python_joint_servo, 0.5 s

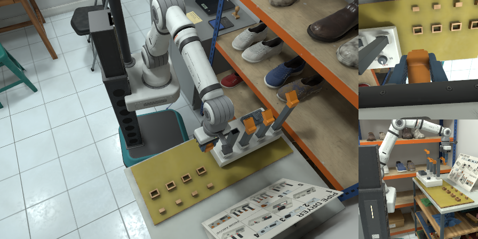R joints 81 24 84 0 73 -3, 141 -551 273, -1 1 -100, -98 -21 1, 35. Torso joints 450. Base. Camera -71 -888 1044, 15 51 -84, 97 -26 2
arm.servo_j([1.422, 0.411, 1.466, -0.007, 1.273, -0.058])
arm.gripper.move(0.035)
torso.move(0.450)
base.move(0.000, 0.000, 0.000)

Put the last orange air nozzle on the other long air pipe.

arm.servo_j([1.251, 0.393, 1.332, -0.003, 1.422, 0.110])
arm.gripper.move(0.000)
